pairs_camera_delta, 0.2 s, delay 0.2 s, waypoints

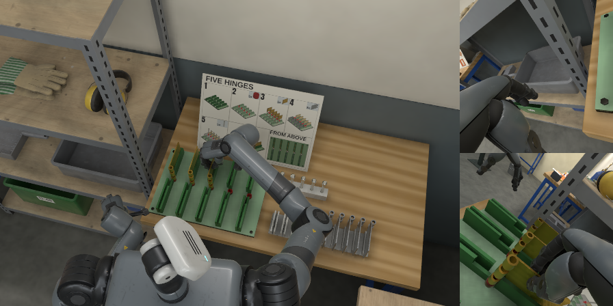R -63 43 1645, -3 51 86, -98 -18 8, 0, tips 17 40 123, 24 55 124, 6 53 124, -14 43 56. L -363 211 1605, 3 51 86, 48 75 -46, 96, tips 17 13 122, 29 -106 123, 6 -107 125, -18 -107 121. Base. Camera 1537, -3 -50 -86

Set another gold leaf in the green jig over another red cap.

R: position x=+1 y=+2 z=+2 rotation rx=+0.1 ry=+0.1 rz=+0.0 thumb thumb_x=+0 thumb_y=-1 thumb_z=+0 middle middle_x=+0 middle_y=+0 middle_z=+0 ring ring_x=+0 ring_y=-1 ring_z=+0 | L: position x=+0 y=+0 z=+0 | base forward=+0 left=+0 turn_left=+0.0
